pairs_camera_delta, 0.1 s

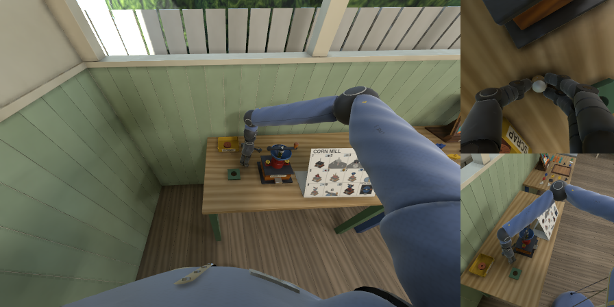R 116 54 1074, 0 67 74, -45 66 -60, 22, tips 0 -22 176, 15 23 177, -15 23 178. Base. Camera 1613, 0 -67 -74

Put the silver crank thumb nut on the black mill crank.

position x=+0 y=-5 z=-5 rotation rx=+0.0 ry=-0.1 rz=+0.0 grip=-16 thumb thumb_x=+0 thumb_y=+13 thumb_z=-5 index index_x=+0 index_y=-9 index_z=-3 middle middle_x=+0 middle_y=-11 middle_z=-3 | base forward=+0 left=+0 turn_left=+0.0
